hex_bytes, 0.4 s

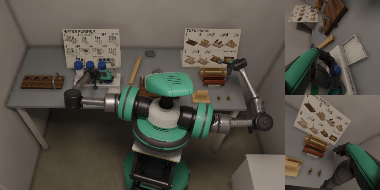R 550 1227 1077, 0 100 0, 26 0 96, 96, tips 15 -12 123, 21 106 124, 4 106 125, -13 107 122, -28 104 102. L -243 1481 1215, -7 93 36, -97 2 -23, 23, tips 13 -27 124, 24 -66 125, 7 -64 125, -10 -43 56, -22 -42 51. Base. Camera 1533, 1 80 59, 100 -1 0

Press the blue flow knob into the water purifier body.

8008008008008008000008008008008008008008008008008008008008008008007C57E5774800800800E3B7C199988E82273283680673384C800800800800800800800800800
